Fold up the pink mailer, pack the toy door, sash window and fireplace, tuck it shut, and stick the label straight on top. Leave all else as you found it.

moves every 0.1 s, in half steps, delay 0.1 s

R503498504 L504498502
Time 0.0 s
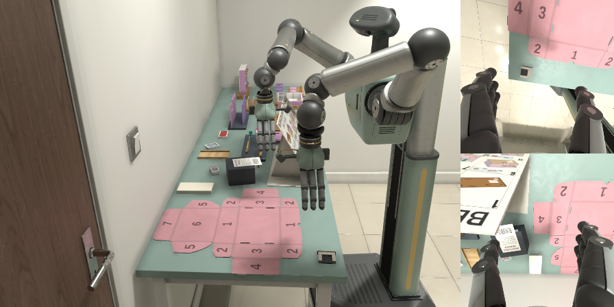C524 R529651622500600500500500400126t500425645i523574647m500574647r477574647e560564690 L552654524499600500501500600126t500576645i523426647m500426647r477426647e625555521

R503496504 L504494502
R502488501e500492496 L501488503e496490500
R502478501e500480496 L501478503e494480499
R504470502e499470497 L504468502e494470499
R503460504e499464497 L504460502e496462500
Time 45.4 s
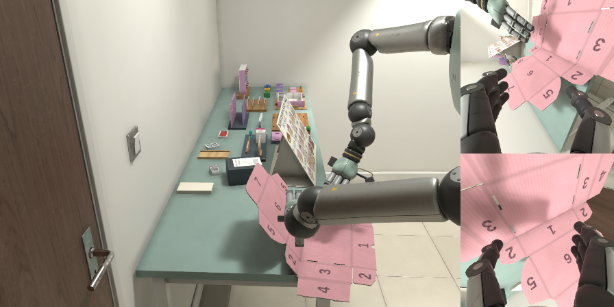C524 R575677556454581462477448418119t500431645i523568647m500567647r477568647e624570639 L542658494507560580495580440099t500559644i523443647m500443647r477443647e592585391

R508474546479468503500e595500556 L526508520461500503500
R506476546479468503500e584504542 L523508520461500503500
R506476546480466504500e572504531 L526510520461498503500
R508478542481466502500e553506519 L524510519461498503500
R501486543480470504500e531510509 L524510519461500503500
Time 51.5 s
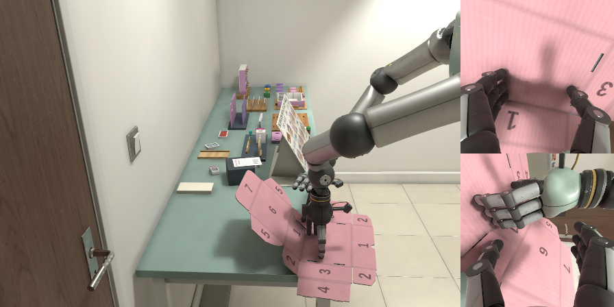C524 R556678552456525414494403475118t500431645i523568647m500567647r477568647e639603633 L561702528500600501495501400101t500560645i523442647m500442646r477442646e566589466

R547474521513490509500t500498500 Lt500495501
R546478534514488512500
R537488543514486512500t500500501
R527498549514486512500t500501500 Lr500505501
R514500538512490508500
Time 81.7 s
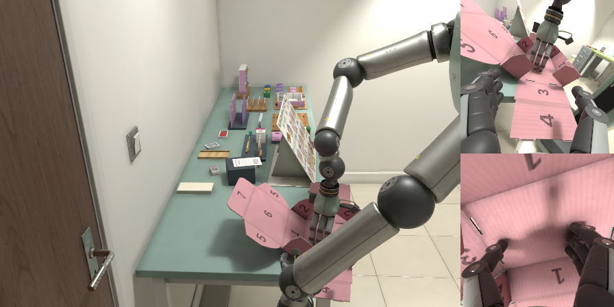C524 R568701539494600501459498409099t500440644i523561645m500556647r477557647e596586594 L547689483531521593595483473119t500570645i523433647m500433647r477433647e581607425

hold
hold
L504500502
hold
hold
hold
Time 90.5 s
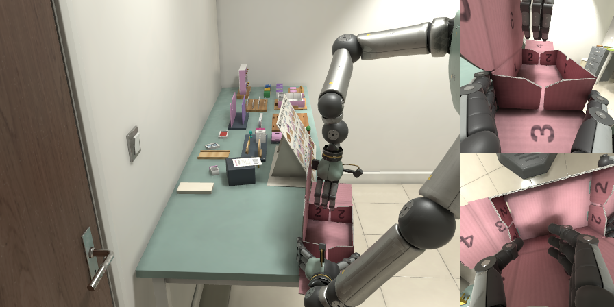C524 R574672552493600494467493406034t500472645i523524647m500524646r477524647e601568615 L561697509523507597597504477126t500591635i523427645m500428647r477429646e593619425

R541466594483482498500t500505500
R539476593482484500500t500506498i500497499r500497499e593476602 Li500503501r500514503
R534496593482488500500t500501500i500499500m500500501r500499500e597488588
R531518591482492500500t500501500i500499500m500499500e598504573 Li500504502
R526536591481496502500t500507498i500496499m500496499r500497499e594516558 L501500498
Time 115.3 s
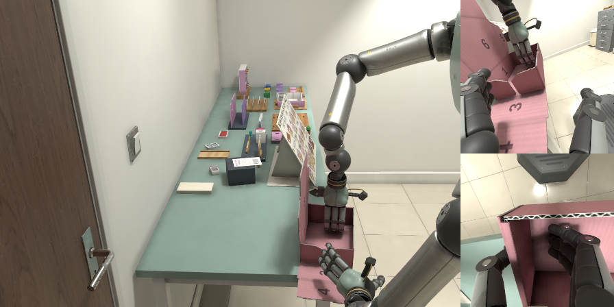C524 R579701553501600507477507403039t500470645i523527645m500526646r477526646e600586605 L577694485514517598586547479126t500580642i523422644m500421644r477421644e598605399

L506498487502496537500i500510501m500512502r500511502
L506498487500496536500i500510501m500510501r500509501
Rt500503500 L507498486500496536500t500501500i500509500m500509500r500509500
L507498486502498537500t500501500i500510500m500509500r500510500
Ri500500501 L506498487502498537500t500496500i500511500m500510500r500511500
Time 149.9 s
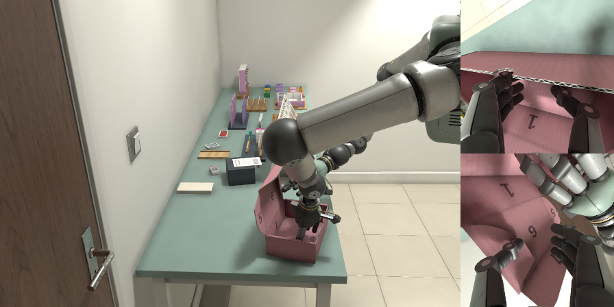C524 R546667555423517438547451427046t500467645i523531647m500531647r477531647e645599631 L551699535498593537455532417045t500532645i523469647m500469647r477469647e528586453

R565500494501492498500t500498500
R561498494500492496500 L510506498
R554496495498490486500 L511470492
R545494495497490474500t500501500 L508428484e485456468
R538492494498492468500 L499400479505498498500t500499500e484440461
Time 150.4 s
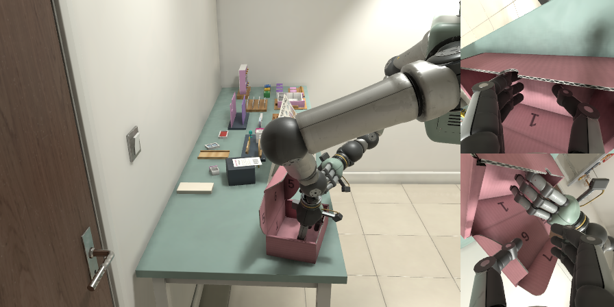C524 R561667555431525432547445431048t500465645i523531647m500531647r477531647e653592635 L552691534499593537455533417048t500536646i523469647m500469647r477469647e527582449

R536494495499492466500t500502500 L500406473505500498500t500498499e486442451
R532496494500494464500e499460515 L492426467513508497500t500497499
R524498492502498465500e492464512 L483452458520514496500t500498499
R512502488507502468500 L477472451525520495500
R505504485511506470500 L474480449529522495500
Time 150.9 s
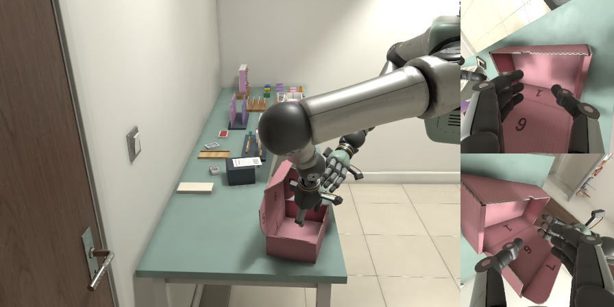C524 R569667553444546431529433432046t500467645i523531647m500531647r477531647e653582639 L549674525505587549449545427046t500533645i523469647m500469647r477469647e527571427

R497508483512510470500 L472482448531522495500
R491508482516514472500 L472480448530522497500
R489510481518516473500 L472480448530522497500
R487510480520516474500 L473482451529522496500
R486512479520516474500 L472486457530520497500
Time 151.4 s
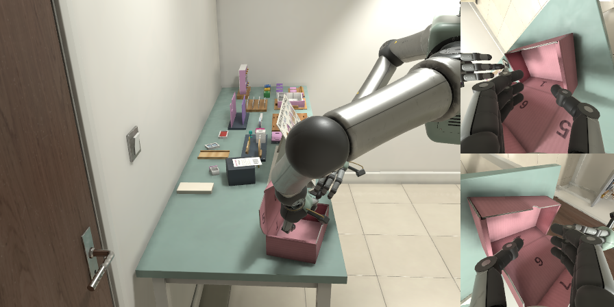C524 R567670549451569447502440420046t500467645i523531647m500531647r477531647e643581638 L541668511520570569438563454046t500533645i523469647m500469647r477469647e537570403

R486512479520516474500 L471488463531520500500
R485512481520516474500 L471490468530518503500e517514479
R485510481520518474500 L470492474530514508500
R485516481518518473500e398492454 L470498483530512511500
R485522481516514477500e405494449 L468500489531510513500
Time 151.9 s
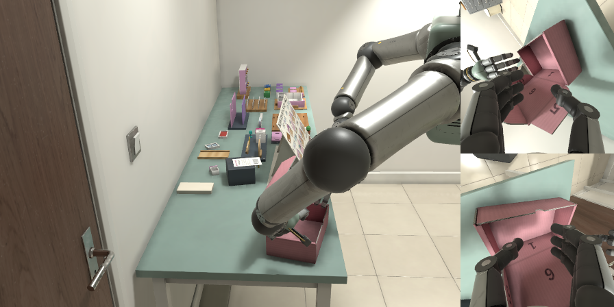C524 R562675543465588469474459412046t500467645i523531647m500531647r477531647e620580630 L532666503529547583428568486046t500533645i523469647m500469647r477469647e541573398

R484542488513510482500e428512451 L468502493532510516500
R483564494508508488500e452530456 L469502496531508518500
R484582501505504494500e473542464 L470502498531508518500
R485586504e488546470 L467502499532508516500
R492564503e497536479 L467502499532508516500
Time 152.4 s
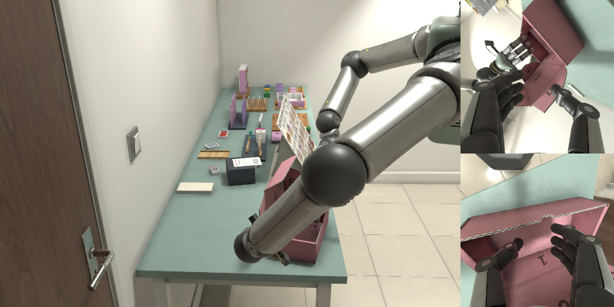C524 R557695542471593476467467411046t500467645i523531647m500531647r477531647e608588619 L522666502531526591418556512046t500533645i523469647m500469647r477469647e541582402

R499540502e499522488 L470504497530506517500
R502526501 L485502499517502511500
R504522502 L497498501507500504500
R504520500t500498500
Rt500495501
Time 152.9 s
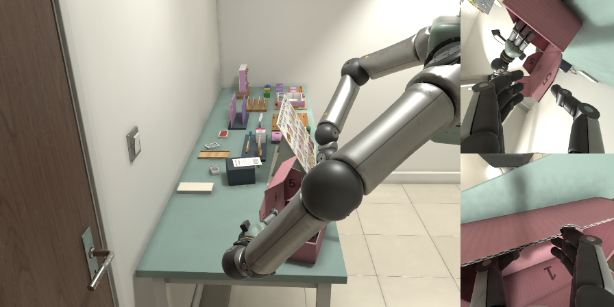C524 R556699543471593477467467411040t500473643i523531647m500531647r477531647e608592617 L519666501532517593415549520046t500533645i523469647m500469647r477469647e542589406

Rt500492502
Rt500490503
Rt500488504
Rt500486504
Rt500485504
Rt500484504
Rt500483504
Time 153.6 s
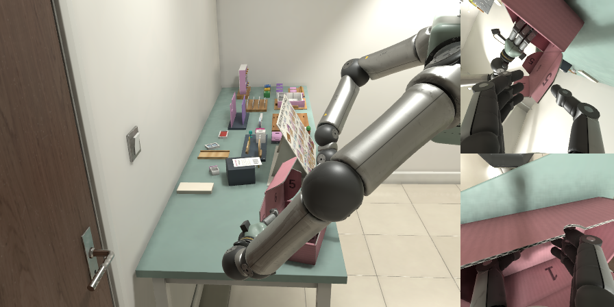C524 R556699542471593477467467411040t500473643i523531647m500531647r477531647e608592617 L519666501532517593415549520046t500533645i523469647m500469647r477469647e542589406

Rt500482504
Rt500481503
Rt500480503
Rt500479503 L500500513500496500500
Rt500479503 L497502537500490500500
Rt500478503 L512502539498488499500
Rt500477502 L541500520498490499500
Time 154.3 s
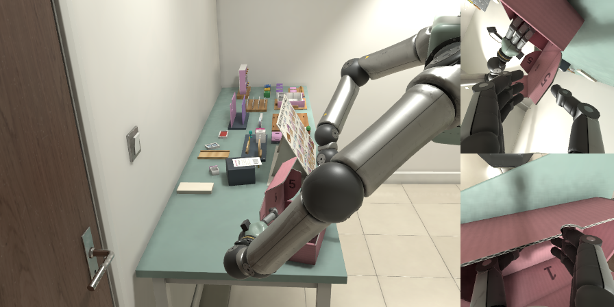C524 R556698542471593476468467411042t500471644i523531647m500531647r477531647e608592617 L518667506528517595415549516046t500533645i523469647m500469647r477469647e542591406

L563498504500488500500
Rt500477502 L571498510500482500500
Rt500477502 L568498525500478500500
L559498543500478500500
Rt500478502 L549498560500478500500t500496500
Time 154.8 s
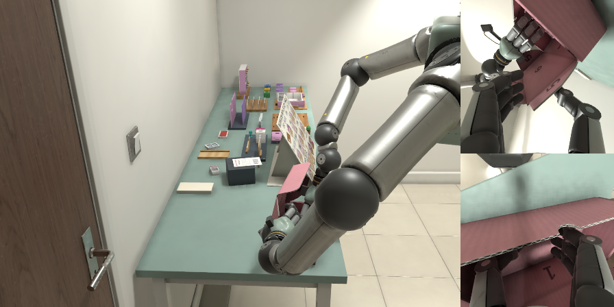C524 R556698541471593476468467411044t500469644i523531647m500531647r477531647e607592617 L533667510512518598413549502049t500536645i523469647m500469647r477469647e548591399

L533498570500478500500e500528522
L516498572500478500500t500495499e495532533
L500498572500480500500t500495499
Rt500481502 L487498558500484500500t500496499
L477498542502490501500
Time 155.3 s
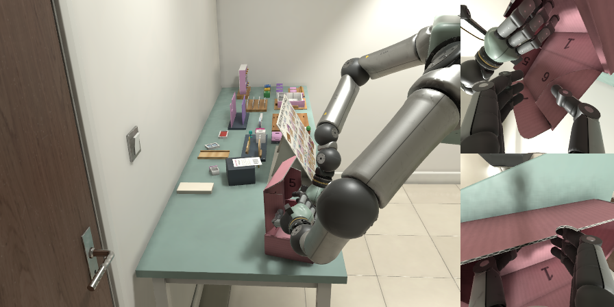C524 R556698542471593477468468411046t500467644i523531647m500531647r477531647e607591617 L537667527492518598414549484045t500532644i523469647m500469647r477469647e547599406

Rt500482502 L475500528502494501500
Rt500483502 L474500525500496500500
L480498522t500501501
Rt500484503 L490498511t500502501
hold
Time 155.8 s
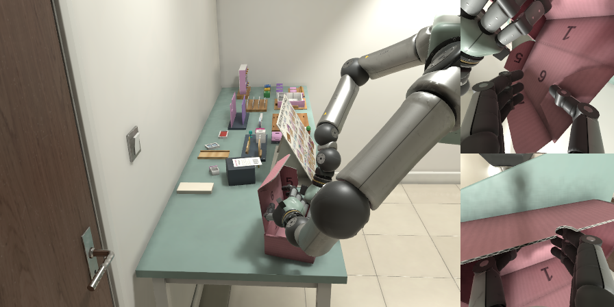C524 R556698542471593477468468411046t500467644i523531647m500531647r477531647e607591616 L531667533487517598415549480042t500529644i523469647m500469647r477469647e546601410

Rt500485503 Lt500503501
Lt500504501
Rt500486502 Lt500505501
hold
Rt500486502 Lt500505501
Lt500506501
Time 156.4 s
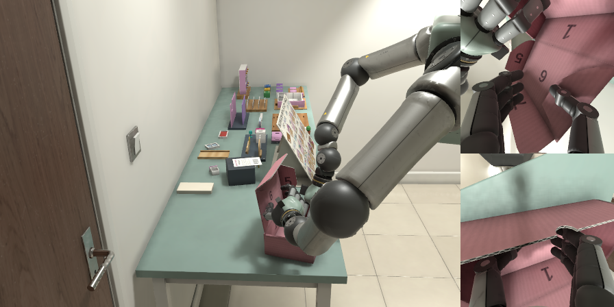C524 R556698542471593477468468411045t500467645i523531647m500531647r477531647e607591616 L531667533487517598415549480043t500530645i523469647m500469647r477469647e546601410

Rt500487502
Lt500506501
hold
Rt500487502
L512500493500502500500
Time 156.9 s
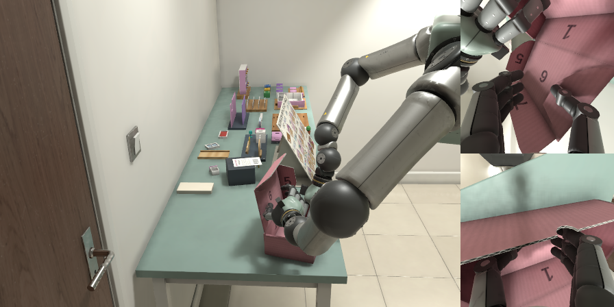C524 R556698542471593477468468411045t500468644i523531647m500531647r477531647e607591617 L531667533487517598415549480045t500533645i523469647m500469647r477469647e546601410

Rt500488503 L532500476500504500500t500505500
L546500465500508500500
L550498462499508497500
L544498466494508490500t500501500e502474474
Rt500488502 L537496471486510484500t500499500
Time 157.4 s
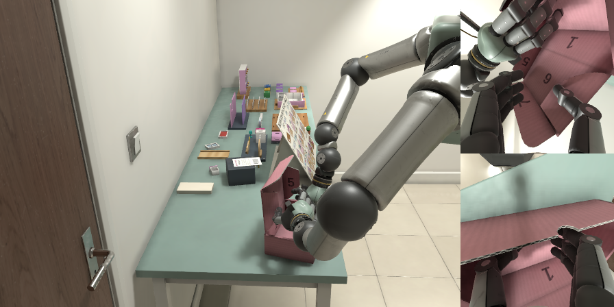C524 R556698542471593477468468411044t500469645i523531647m500531647r477531647e607591617 L541667526493519598415551484050t500537645i523469647m500469647r477469647e548597403

L530494475481510480500t500498500
L530494475479510474500t500497500
L526494475478508473500t500497500
L522492473475508474500
R508496497496498500500 L509484464473506478500
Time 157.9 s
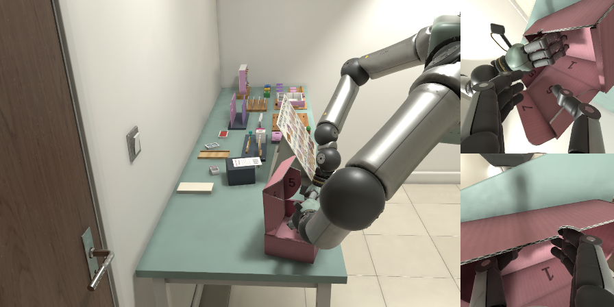C524 R556698542471593477467468411044t500469644i523531647m500531647r477531647e607591617 L549666518506537593427565479047t500534645i523469647m500469647r477469647e547586396

R508454488496496500500 L486474451470504485500
R505414485496494500500e497454521 L470466443467502490500
R505398489497494501500t500504499e492442521 L463460439465498494500
R513404506498500499500t500508499e503442526 L458452446464494496500
R523422534499508497500t500508499 L458450464467490495500
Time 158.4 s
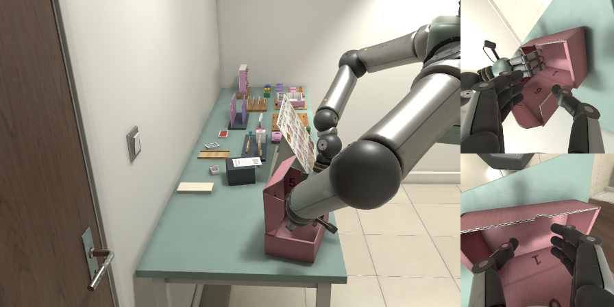C524 R558678541472593475470467411051t500462646i523531647m500531647r477531647e607580622 L541657502512564576435563457047t500534645i523469647m500469647r477469647e551569386

R531434560498516495500t500505499 L458446486470486494500
R536444576497522492500 L462440506472480493500
R538448581499524493500 L465436521474476494500
R540448582499524493500e567450544 L466434528476474495500
R533446574500524491500e557452533 L467440531477472493500e447470552
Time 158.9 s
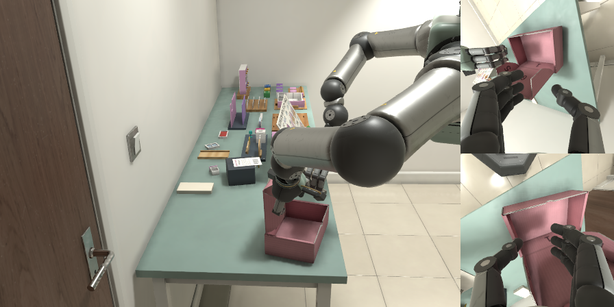C524 R567663560473594479452468419046t500467645i523531647m500531647r477531647e623568635 L531641503503580560450553432047t500534645i523469647m500469647r477469647e546562390

R523442567500526491500e550456525 L463444535478470491500e442464567
R506440552500528491500 L459456538478472491500
R488434539501530489500 L453466541477472493500
R472432524501532489500 L449478544477472493500
R460428514501534489500 L443490548477472493500
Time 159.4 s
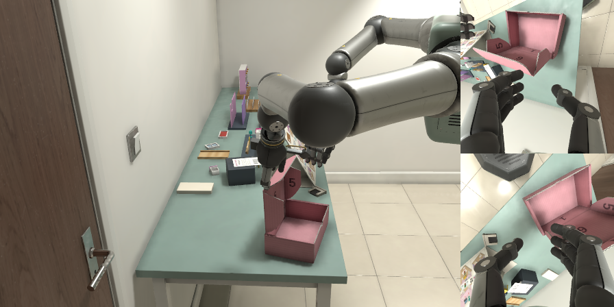C524 R568647573476596485431472433046t500467645i523531647m500531647r477531647e629556638 L520631512497590544473541413047t500534645i523469647m500469647r477469647e531553411

R453432506501534489500 L442496549479472494500e459474609
R445440507503534490500 L442496549479472494500
R440452508501534489500e440452464 L442496549477472493500
R437466511501534489500e440442459 L444498550477472493500e486470627
R429478514503534490500e437446451 L443498552479472494500e498456635
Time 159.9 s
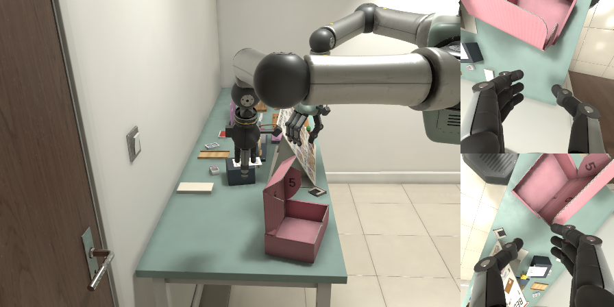C524 R553632576483598492411481459046t500467645i523531647m500531647r477531647e615543630 L503630526496597523500523403047t500534645i523469647m500469647r477469647e524546443

R421488515503534490500e433468447 L441498551479470494500e511456644
R422496513502532492500e436488448 L444498546480472495500e522470645
R429500512500530491500e442486447 L448496541482476496500e532488643
R434500512502528492500e443486443 L453496537484478496500e543504644
R429496512502528492500e442498438 L473494522491486500500
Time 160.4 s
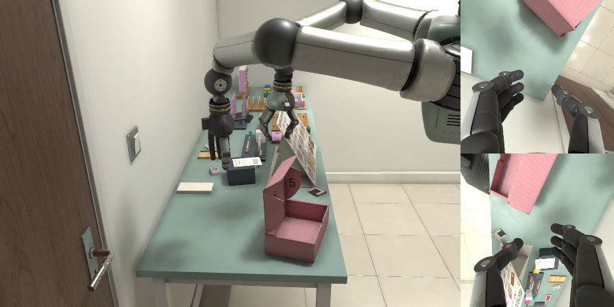C524 R532630580491600497401491488046t500467645i523531647m500531647r477531647e599537615 L488631538500600503526502403047t500534645i523469647m500469647r477469647e531539481

R422496513502532492500e434510425 L494494508
R418498513503534490500e428516406
R420500509503532490500e429510387 L500500491500500500500
R448498506502520496500e450506415 L501498494
R480494504502508501500
